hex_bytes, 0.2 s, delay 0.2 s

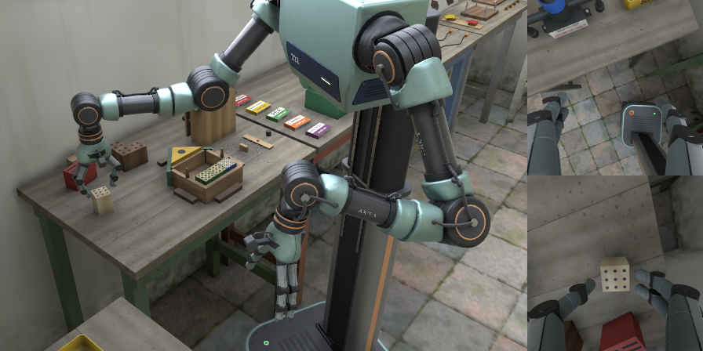R -425 869 1213, 0 100 0, -82 0 -57, 55, tips 0 -36 145, 12 36 147, -12 36 147. L 28 770 750, -23 97 -11, -44 0 90, 126, tips 0 75 145, 12 -74 147, -12 -74 147. Base. Camera 1801, 2 56 83, 100 -3 0

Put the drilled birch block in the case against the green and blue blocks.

7FC802820800800800AF280080D8008007A68008007B3800800800800800800800000800800800800800800800800800800800800
